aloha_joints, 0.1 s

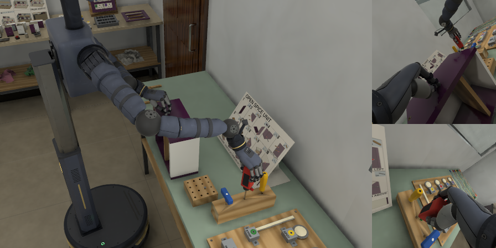R joints 34 73 -42 65 46 -57 62, 491 -711 1080, -1 -1 -100, 46 -89 0, 36, tips 16 22 124, 20 73 125, 4 72 125, -13 70 121, -28 69 110. L joints 33 1 -85 110 -17 -64 54, 345 -235 1120, 35 -36 -86, -59 63 -50, 0, tips 14 -48 121, 24 -48 125, 6 -54 127, -10 -41 63, -21 -40 57. Torso joints 927. Base. Camera -183 -1413 2086, 37 69 -63, 88 -47 1
[0.583, 0.010, -1.488, 1.918, -0.292, -1.125, 0.935, 0.00, 0.014, -0.048, 0.121, 0.024, -0.048, 0.125, 0.006, -0.054, 0.127, -0.010, -0.041, 0.063, -0.021, -0.040, 0.057, 0.586, 1.270, -0.732, 1.135, 0.803, -0.994, 1.088, 0.37, 0.016, 0.022, 0.124, 0.020, 0.073, 0.125, 0.004, 0.072, 0.125, -0.013, 0.070, 0.121, -0.028, 0.069, 0.110, 0.927, 0.000, 0.000, 0.000]

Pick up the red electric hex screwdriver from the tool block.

[0.580, 0.011, -1.492, 1.888, -0.280, -1.115, 0.938, 0.00, 0.016, -0.047, 0.122, 0.022, -0.044, 0.123, 0.006, -0.046, 0.123, -0.010, -0.041, 0.063, -0.021, -0.040, 0.057, 0.620, 1.301, -0.710, 1.174, 0.825, -1.058, 1.057, 0.22, 0.017, 0.062, 0.108, 0.020, 0.049, 0.118, 0.005, 0.060, 0.122, -0.012, 0.064, 0.120, -0.028, 0.069, 0.110, 0.926, 0.000, 0.000, 0.000]
